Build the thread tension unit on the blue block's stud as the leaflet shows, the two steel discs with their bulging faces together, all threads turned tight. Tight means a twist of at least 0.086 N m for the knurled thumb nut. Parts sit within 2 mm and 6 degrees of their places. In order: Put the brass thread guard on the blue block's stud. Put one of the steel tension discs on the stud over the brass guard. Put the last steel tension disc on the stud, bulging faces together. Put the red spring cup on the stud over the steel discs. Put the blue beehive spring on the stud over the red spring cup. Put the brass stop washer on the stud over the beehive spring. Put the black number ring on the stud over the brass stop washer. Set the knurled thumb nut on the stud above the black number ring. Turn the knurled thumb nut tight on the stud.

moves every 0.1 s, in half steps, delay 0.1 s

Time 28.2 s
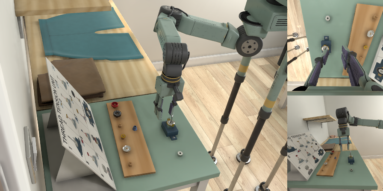C539 R532687462500600500406500467039e540640550

R413532435
R409534433
R411534434
R418542439
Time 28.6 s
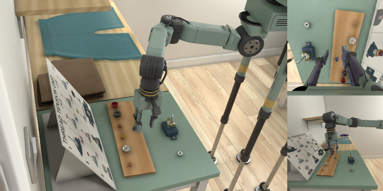C539 R515693448501600501406501467039e542643533

R434552451
R455554469
R479542484
R492526494
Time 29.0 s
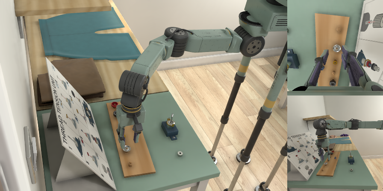C539 R505703441501600501406501467039e545648521

R498514499
R500508500
R500504500
R500502500
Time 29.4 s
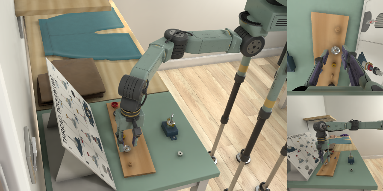C539 R505705441500600500406500467039e545649522

hold
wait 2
R500508500
R500516500
R500518500
